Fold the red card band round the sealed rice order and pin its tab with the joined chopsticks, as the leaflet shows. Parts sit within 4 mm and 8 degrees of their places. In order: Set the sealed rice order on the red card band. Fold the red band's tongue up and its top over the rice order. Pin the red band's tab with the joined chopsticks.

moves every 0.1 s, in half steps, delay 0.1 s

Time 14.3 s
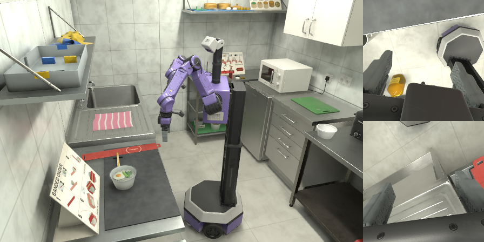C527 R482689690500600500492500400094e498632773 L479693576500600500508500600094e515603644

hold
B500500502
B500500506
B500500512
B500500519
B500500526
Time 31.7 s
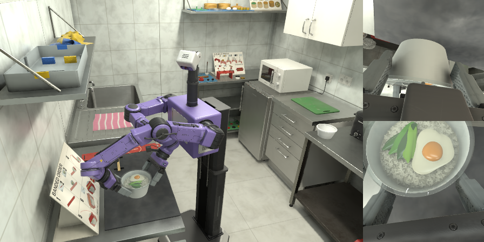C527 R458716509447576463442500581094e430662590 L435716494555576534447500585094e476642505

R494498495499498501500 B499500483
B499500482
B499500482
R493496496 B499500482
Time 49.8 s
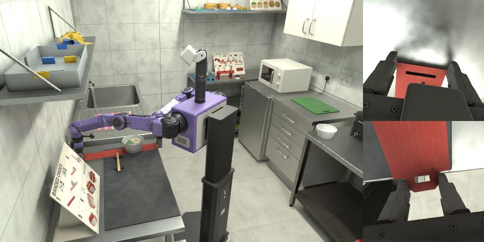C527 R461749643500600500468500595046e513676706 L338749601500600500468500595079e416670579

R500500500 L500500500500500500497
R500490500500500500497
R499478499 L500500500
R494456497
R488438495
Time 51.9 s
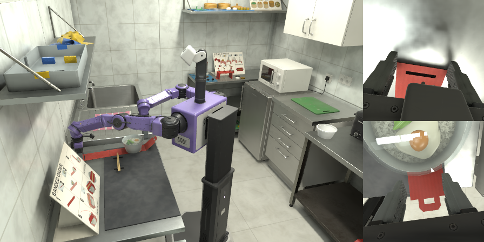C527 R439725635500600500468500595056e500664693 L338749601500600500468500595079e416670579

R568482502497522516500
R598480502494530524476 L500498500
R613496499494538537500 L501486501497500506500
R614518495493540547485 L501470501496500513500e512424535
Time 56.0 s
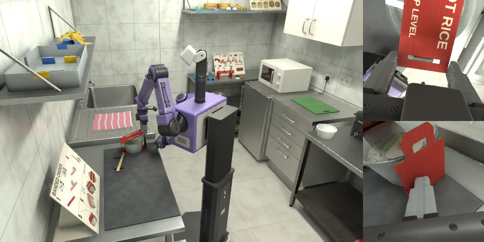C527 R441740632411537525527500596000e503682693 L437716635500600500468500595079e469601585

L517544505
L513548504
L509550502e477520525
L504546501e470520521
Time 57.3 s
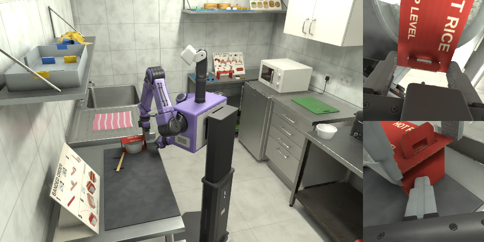C527 R442740632411537525527500596000e503682693 L440729636500600500467500595093e464606592

L500500500
R503498500 L501494499
R517494499 L501480499
R533488505499502499519 L497462497500498500491
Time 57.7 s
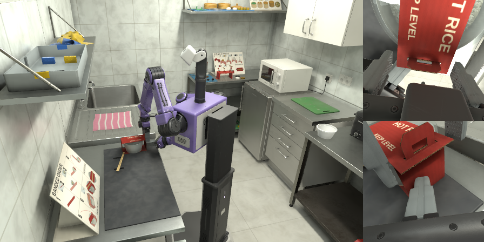C527 R442740632411537525527500596000e503682693 L440729636500600500467500595093e464606592

R539478540497514492500 L484440488499490499500
R534468582495530485539 L465430474500476497477
R518462626493546478500 L435450453501458496500
R504460651489556474523 L410482436503440494483
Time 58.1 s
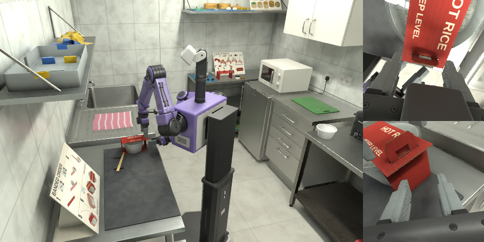C527 R447736639415542531535500594042e504679696 L437720633501600500461500592065e466603587

R495462665484560473500 L395510422504430493500
R491462669483562474521 L392524414505424494487
R494464666482562476500 L403528405505424494500
R497464653482558478508 L415530394507424495500e448510456
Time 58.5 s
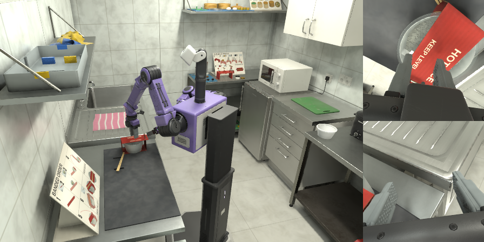C527 R447730665436556552563500578086e514674708 L421720622504600504430500571035e460602581

R498470622482548484500 L433532380507424495500e452506446
R499478588487536488500 L446534371508424497500
R498486550493522493500 L459540369507424498500
L469546378507426498500
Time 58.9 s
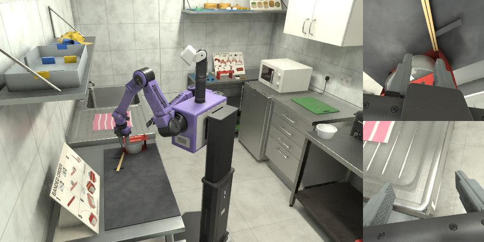C527 R447726684456567560580500559094e523672714 L409725603504599510407500536035e452604573

R500498508 L481550410506436500500
L490550445503448500500
L496536478
L498520493499484501500
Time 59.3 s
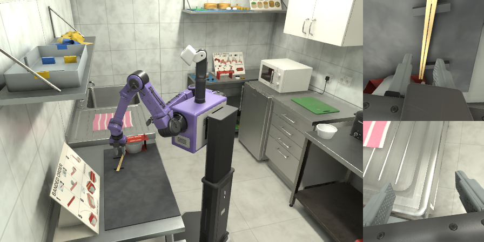C527 R447725686458567561582500557094e524671715 L406734589501599514400501500035e444606566

hold
hold
hold
hold
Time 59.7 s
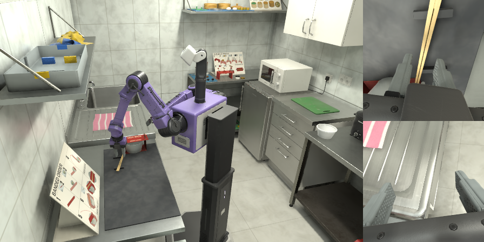C527 R447725686458567561582500557094e524671715 L406735589500599514400500498035e444607567

R499500499 L500510500
R500500500 L499522501
L500538500
L500548500
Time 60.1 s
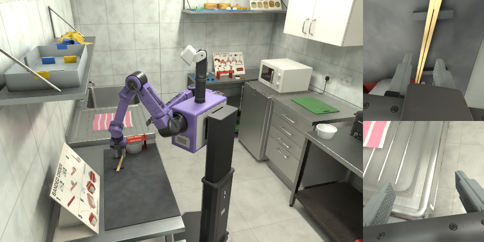C527 R447725686458567561582500557094e523671715 L406736589500599514400500498035e443607567

L499548499
L499538499500500500484
L500524500
L501512501500500500472
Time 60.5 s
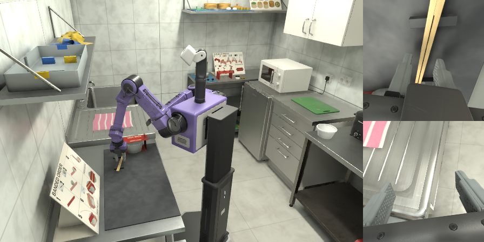C527 R447725686458567561582500557094e524671715 L406744589500599514400500498019e437613568

hold
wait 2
L500500500500500500496
L500486494
L501466487
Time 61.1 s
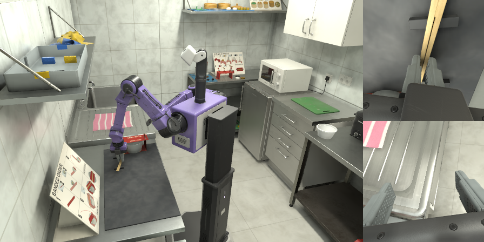C527 R447725686458567561582500557094e524671715 L406744589500599514400500498012e436613568

L502432477
L503406470500502500500
L504396474500506500500
L502402489500512500500
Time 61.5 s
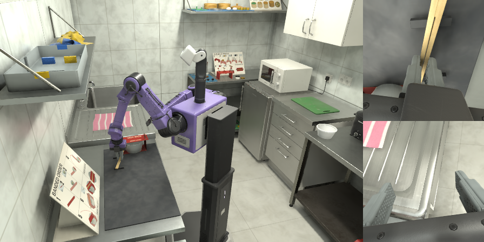C527 R447725686458567561582500557094e524671715 L406734586500599514400500499012e446605564

L501416517499528499500
L501430547499544499500e541480496
L500450572499558499500
L501468586500566500500
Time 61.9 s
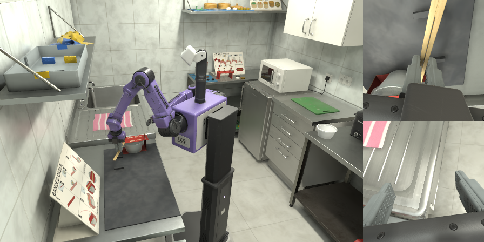C527 R447725686458567561582500557094e524671715 L406721588502599513401500514012e455600563

L501482595500572500500
L502490596500574500500
L502496596501574499500
L507500595501574499500
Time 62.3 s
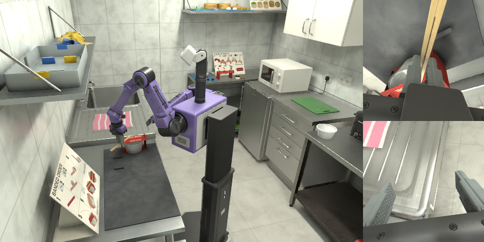C527 R447725686458567561582500557094e524671715 L406717601506599512412500547012e453602566

L508504593501574499500
L509510589501574501500
L513520581501572501500
L515532570501566501500
